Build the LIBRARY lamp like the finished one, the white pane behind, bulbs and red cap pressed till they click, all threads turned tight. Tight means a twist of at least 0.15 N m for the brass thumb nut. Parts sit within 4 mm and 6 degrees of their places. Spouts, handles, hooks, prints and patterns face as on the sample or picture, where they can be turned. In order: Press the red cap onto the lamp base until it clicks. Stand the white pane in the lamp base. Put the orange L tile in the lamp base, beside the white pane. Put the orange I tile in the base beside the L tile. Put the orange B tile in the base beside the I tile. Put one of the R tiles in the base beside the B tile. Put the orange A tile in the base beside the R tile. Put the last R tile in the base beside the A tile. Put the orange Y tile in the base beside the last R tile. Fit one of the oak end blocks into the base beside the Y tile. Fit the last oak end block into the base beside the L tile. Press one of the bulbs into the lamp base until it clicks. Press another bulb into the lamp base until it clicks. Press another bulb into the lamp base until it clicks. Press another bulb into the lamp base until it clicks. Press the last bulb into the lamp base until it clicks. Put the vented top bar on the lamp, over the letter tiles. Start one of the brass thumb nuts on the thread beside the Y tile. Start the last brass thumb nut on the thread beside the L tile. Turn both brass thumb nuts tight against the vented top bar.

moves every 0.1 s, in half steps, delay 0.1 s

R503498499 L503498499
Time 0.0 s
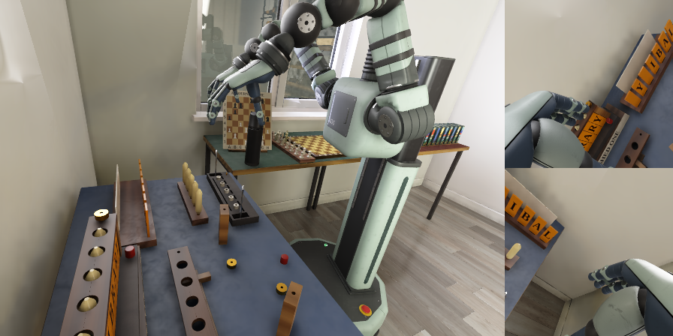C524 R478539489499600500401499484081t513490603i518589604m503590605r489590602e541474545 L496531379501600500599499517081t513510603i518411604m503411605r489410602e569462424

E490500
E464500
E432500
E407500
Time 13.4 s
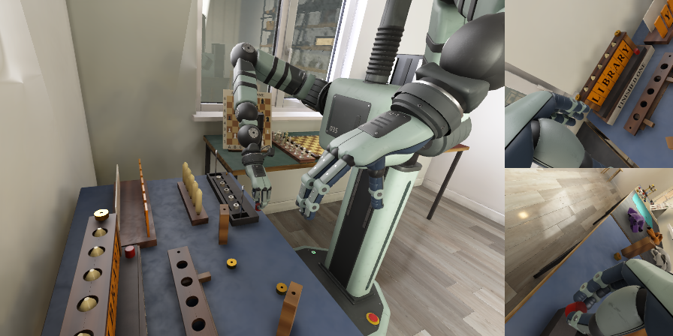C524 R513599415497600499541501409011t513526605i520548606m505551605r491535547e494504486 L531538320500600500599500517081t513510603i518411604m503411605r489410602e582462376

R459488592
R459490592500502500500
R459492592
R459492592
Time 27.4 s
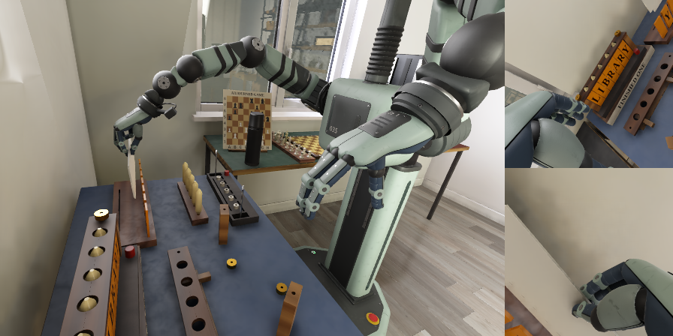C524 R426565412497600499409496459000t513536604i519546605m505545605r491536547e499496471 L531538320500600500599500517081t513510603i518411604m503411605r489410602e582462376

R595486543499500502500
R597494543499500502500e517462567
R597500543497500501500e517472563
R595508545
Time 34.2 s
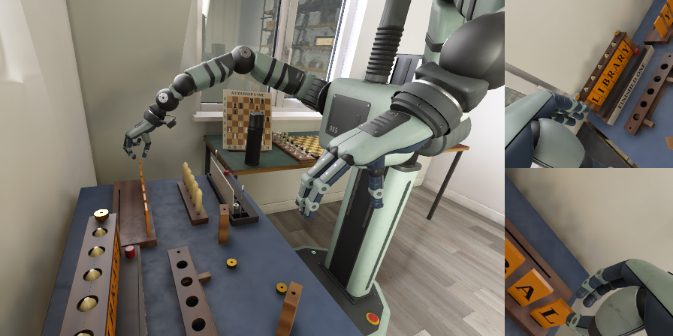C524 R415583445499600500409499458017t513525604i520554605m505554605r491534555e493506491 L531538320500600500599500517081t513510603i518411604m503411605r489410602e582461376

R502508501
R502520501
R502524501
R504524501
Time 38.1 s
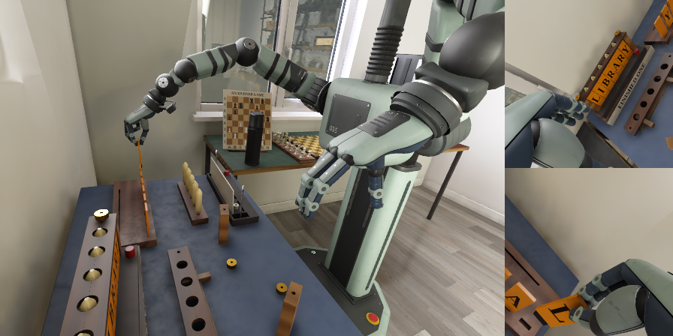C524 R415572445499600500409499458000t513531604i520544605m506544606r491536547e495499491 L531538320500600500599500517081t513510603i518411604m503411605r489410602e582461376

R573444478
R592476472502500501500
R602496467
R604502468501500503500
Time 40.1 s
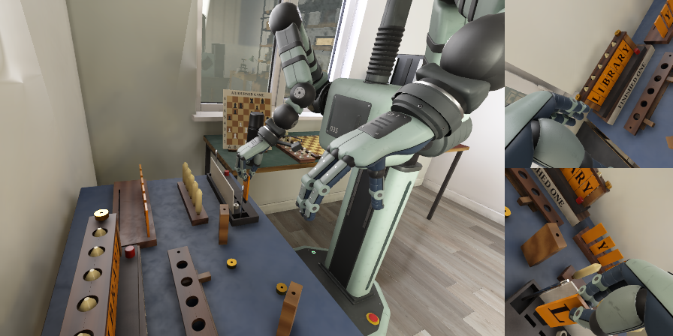C524 R503582416493600505409496458000t513531604i520544605m506544606r491536547e521477458 L531539320500600500599500517081t513510603i518411604m503411605r489410602e582462376

R501516503
hold
hold
hold
R499502504496498499500
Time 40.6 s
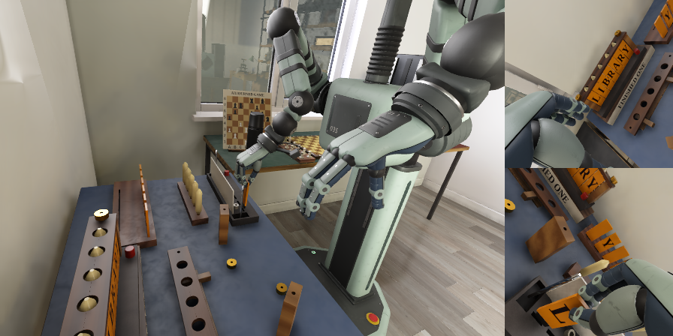C524 R503585416493600505409496458000t513531604i520544606m505543605r491536547e520480455 L531538320500600500599500517081t513510603i518411604m503411605r489410602e582462376

R499508504493494496500
R499514504
R499516504
R502516501
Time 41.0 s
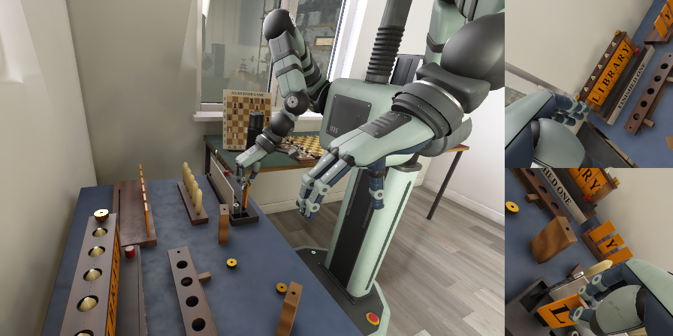C524 R503586416495600502410496456000t513531604i520544606m505543605r491536547e517482457 L531538320500600500599500517081t513510603i518411604m503411605r489410602e582462376

R504516501
hold
R501502503
hold
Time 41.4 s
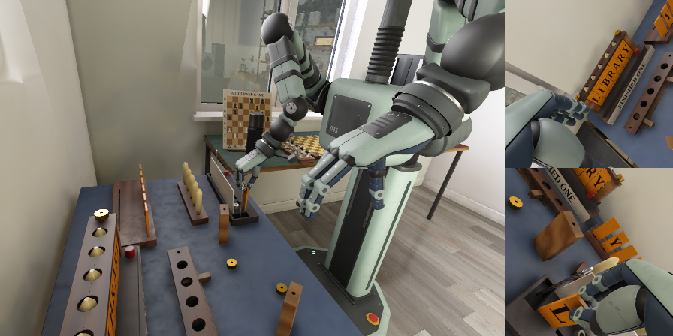C524 R503590416495600502411496455000t513531604i520544606m505543605r491536547e516484454 L531539320500600500599500517081t513510603i518411604m503411605r489410602e582462376

hold
Rt501513496i499494498m499494498
Rt500504499i500498499m500498499
Rt500499500i499500500m500500499
Ri499501500m500500499
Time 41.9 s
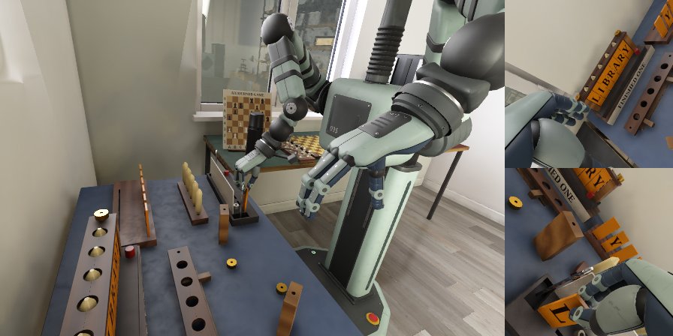C524 R503590416495600502411496455000t513531604i520545606m505544606r491536547e516484454 L531538320500600500599500517081t513510603i518411604m503411605r489410602e582462376

Rt500499500m500501500
Ri500501500m500501500
Rt500498500i500503500m500503500
Rt500494500i500508500m500508500r500499502
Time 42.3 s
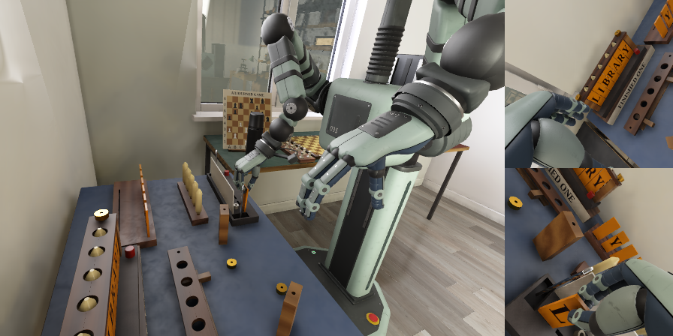C524 R503590416495600502411496455004t513529605i519546606m506545605r491536547e516484454 L531538320500600500599500517081t513510603i518411604m503411605r489410602e582462376

Rm500508500r500498505
Rt500497499i500505499r500498505
Rt500500499r500499505
Rt500501500r500500504
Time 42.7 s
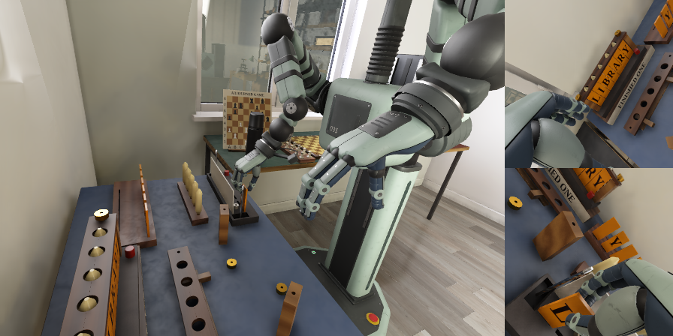C524 R503590416495600502411496455017t513524605i519553606m506553605r491534551e516484454 L531538320500600500599500517081t513510603i518411604m503411605r489410602e582462376

R499498502
R499486502
R497474501r500500501
R484464503
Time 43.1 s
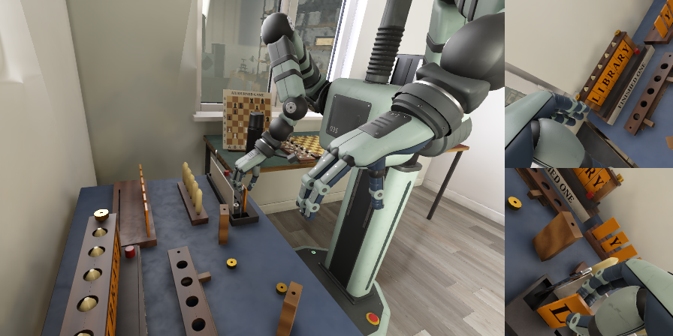C524 R502589416495600502410496456017t513525605i519554605m506554605r491534555e516483455 L531539320500600500599500517081t513510603i518411604m503411605r489410602e582462376

R463460504
R433468505e466496564
R411482506498500499500
R400490508499502497500
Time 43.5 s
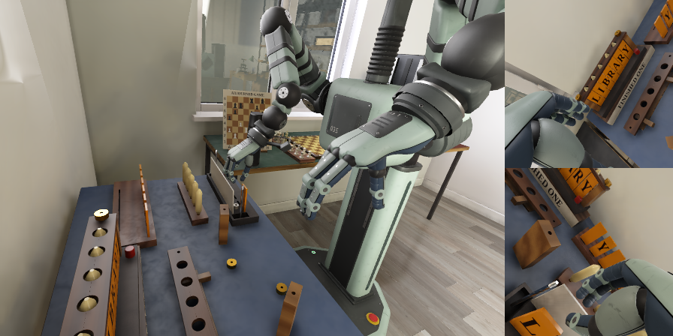C524 R495582417495600502411496455017t513525605i519554605m506554605r491534555e514480465 L531538320500600500599500517081t513510603i518411604m503411605r489410602e582462376

R399492506
R401492507
R401494507498500499500
R399496506498502499500
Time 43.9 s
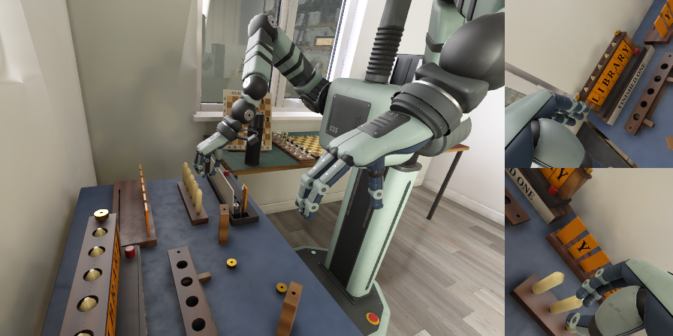C524 R473580418496600502410498456017t513525605i519554605m506554605r491534555e506484476 L531538320500600500599500517081t513510603i518411604m503411605r489410602e582461376

R399496506498502499500
R401496507
R401496507
R399496506498502499500
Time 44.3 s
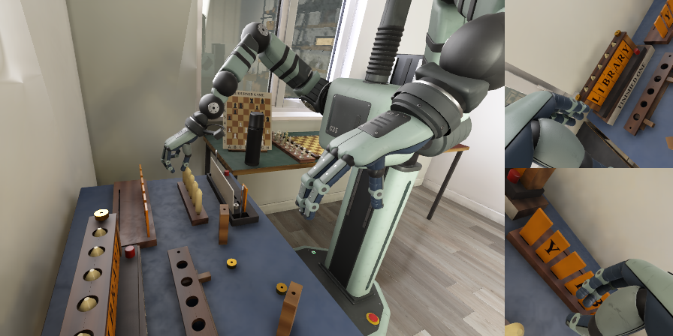C524 R453579419498600501410498457017t513525605i519554605m506554605r491534555e501490479 L531538320500600500599500517081t513510603i518411604m503411605r489410602e582461376

R401496507499502497500
R405496506
R414494505
R435494504
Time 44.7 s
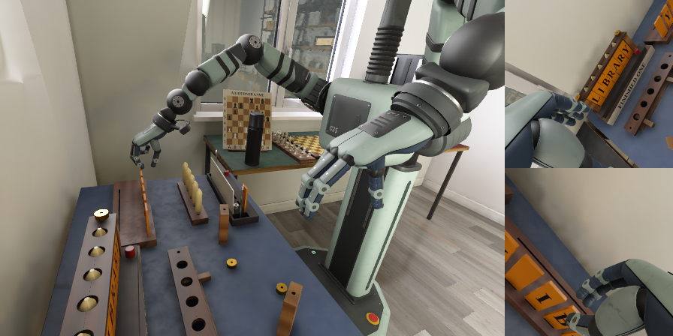C524 R431579420500600500409500458017t513525605i519554605m506554605r491534555e497499475 L531538320500600500599500517081t513510603i518411604m503411605r489410602e582461376

R459496503
R480496502
hold
hold
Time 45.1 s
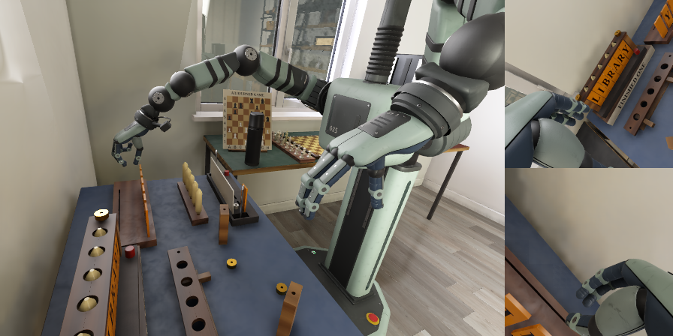C524 R419578420500600500409500458017t513525605i519554605m506554605r491534555e495506471 L531538320500600500599500517081t513510603i518411604m503411605r489410602e582461376

hold
R501498503 B497503500
B491513500
B484523500
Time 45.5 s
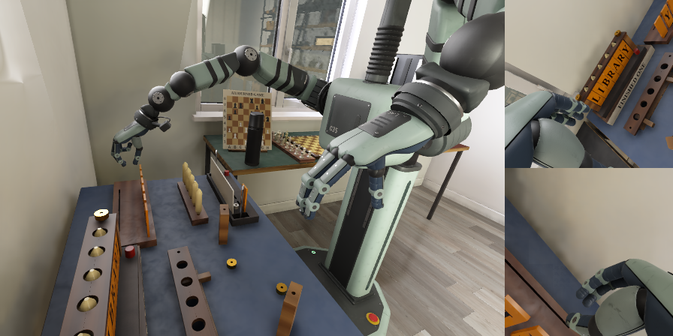C524 R419578420499600500409499458017t513525605i519554605m506554605r491534555e496506471 L531538320500600500599500517081t513510603i518411604m503411605r489410602e582461376

B481527501
B484521501
R502500501
hold
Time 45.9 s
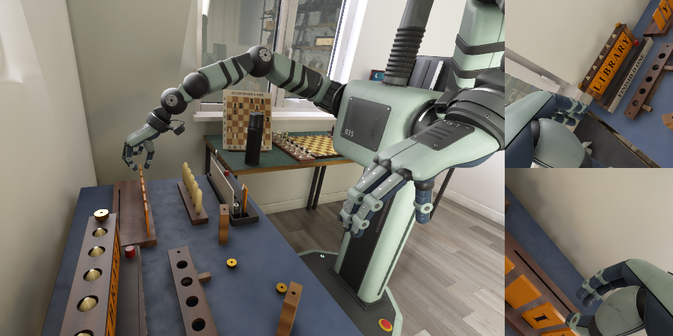C524 R431577413499600500409499458017t513525605i519554605m506554605r491534555e506505465 L544538313499600501598500518081t513510603i518411604m503411605r489410602e593461370

hold
hold
hold
hold
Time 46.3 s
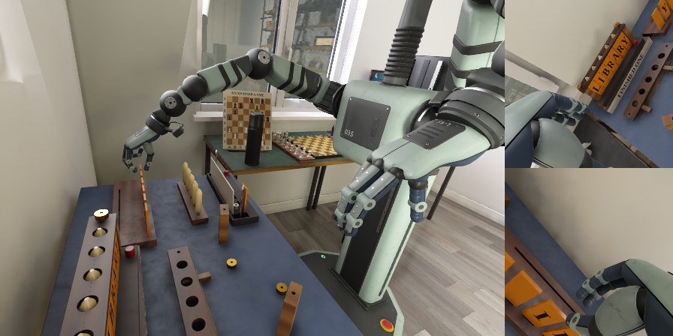C524 R428579415500600500409500458017t513525605i519554605m506554605r491534555e506506465 L541539315501600500599499517081t513510603i518411604m503411605r489410602e592462370

hold
hold
hold
hold
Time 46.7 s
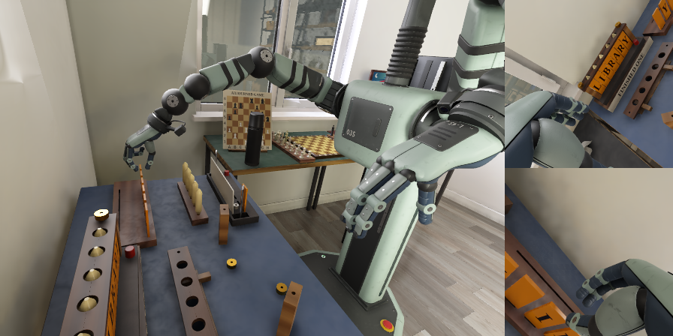C524 R430578414499600500409499458017t513525605i519554605m506554605r491534555e506506465 L542538314500600500598500517081t513510603i518411604m503411605r489410602e593461370

R504506501
R504516501
R504522501
R502520501
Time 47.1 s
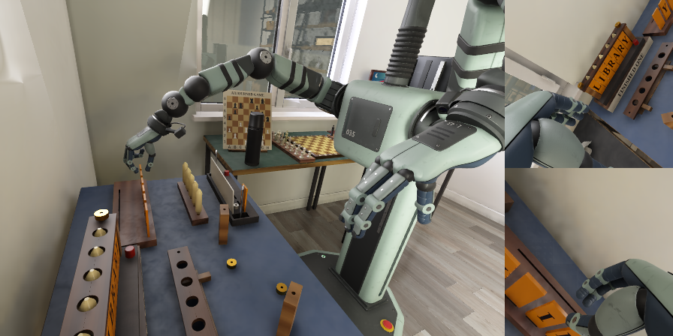C524 R430580414499600500409499458017t513525605i519554605m506554605r491534555e506507465 L542538314500600500598500517081t513510603i518411604m503411605r489410602e593461370

R502512501
hold
hold
hold
R501510503
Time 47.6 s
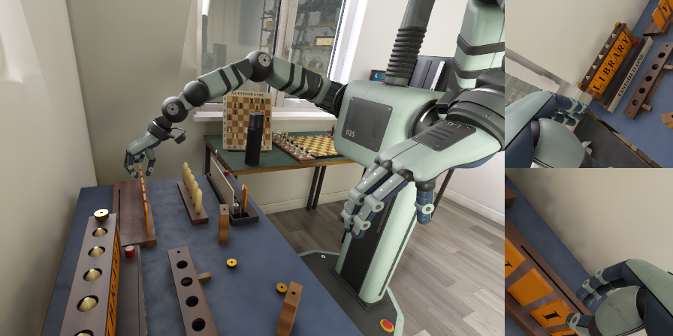C524 R430583414499600500409499458017t513525605i519554605m506554605r491534555e506508464 L542538314500600500598500517081t513510603i518411604m503411605r489410602e593461370

R501520503
R502526501
R502524501
R502520501
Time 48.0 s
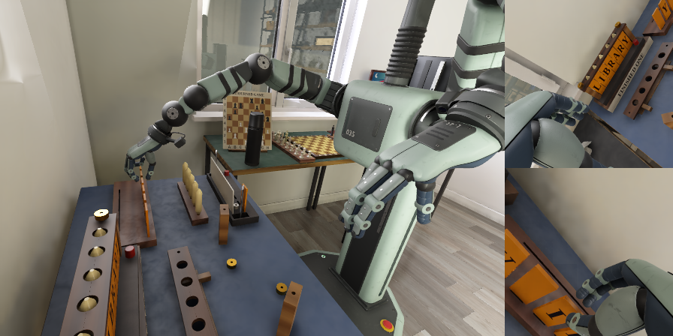C524 R430587414499600500409499458017t513525605i519554605m506554605r491534555e505511464 L542538314500600500598500517081t513510603i518411604m503411605r489410602e593461370

R503516503
R503508503
hold
R502498501
